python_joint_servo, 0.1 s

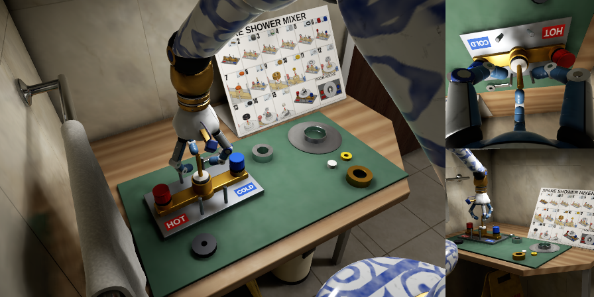R joints -23 36 -14 93 13 49 -49, 557 126 114, 4 4 -100, 61 79 6, 43, tips 0 -30 132, 26 15 132, -25 14 132. Torso joints 526. Camera 76 300 566, 69 -34 -64, -48 -87 -6
arm.servo_j([-0.408, 0.632, -0.244, 1.627, 0.231, 0.861, -0.854])
arm.gripper.move(0.043)
arm.move_thumb(0.000, -0.030, 0.132)
arm.move_index(0.026, 0.015, 0.132)
arm.move_middle(-0.025, 0.014, 0.132)
torso.move(0.526)

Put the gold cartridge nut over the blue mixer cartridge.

arm.servo_j([-0.394, 0.565, -0.259, 1.649, 0.217, 0.907, -0.890])
arm.gripper.move(0.045)
arm.move_thumb(0.000, -0.032, 0.133)
arm.move_index(0.028, 0.016, 0.134)
arm.move_middle(-0.028, 0.016, 0.134)
